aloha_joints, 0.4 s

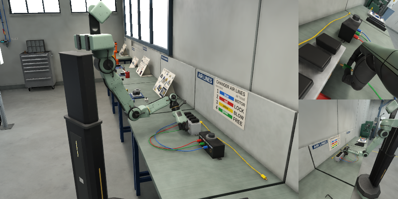R joints 16 20 84 -36 -101 100, 570 -272 35, 19 -5 -98, -51 -86 -6, 2, tips 24 40 128, 24 68 132, 8 55 74, -14 52 67. Torso joints 725. Base. Camera -817 -1240 848, 68 66 -32, 69 -73 -3
[0.287, 0.347, 1.462, -0.627, -1.757, 1.752, 0.02, 0.024, 0.040, 0.128, 0.024, 0.068, 0.132, 0.008, 0.055, 0.074, -0.014, 0.052, 0.067, 0.725, 0.000, 0.000, 0.000]

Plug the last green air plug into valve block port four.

[0.295, 0.377, 1.421, -0.624, -1.743, 1.753, 0.00, 0.024, 0.050, 0.124, 0.026, 0.057, 0.126, 0.008, 0.054, 0.075, -0.014, 0.052, 0.066, 0.725, 0.000, 0.000, 0.000]
